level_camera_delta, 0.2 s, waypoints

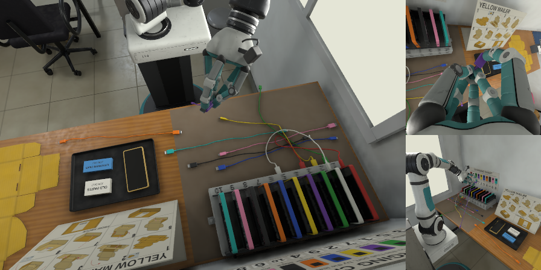R 13 405 259, -35 69 -63, -72 22 65, 0, tips 0 -9 147, 41 -14 146, 8 0 149, -2 5 150, -8 -3 151. Base. Camera 1599, -2 92 39, 100 2 0

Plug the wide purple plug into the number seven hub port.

R518505471499499500503t500508496i492504498m485490491r509485490l519507489 B500499500
